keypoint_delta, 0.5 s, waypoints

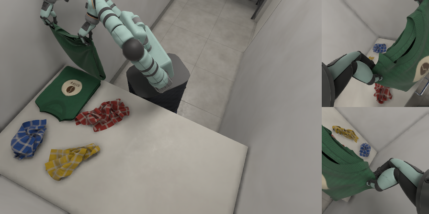R -503 707 808, 0 100 0, -49 0 -87, 0, tips 17 24 104, 18 39 104, 4 36 104. L -306 707 707, 0 100 0, 63 0 78, 1, tips 11 -24 104, 18 -37 103, 3 -38 106. Base. Camera 1898, 9 89 45, 99 -10 0

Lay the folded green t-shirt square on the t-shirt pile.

R504498499501500504497500496t501538481i496476484m501490493 L504499499499499500499499500t508461479i496522486m502512492 B521481512
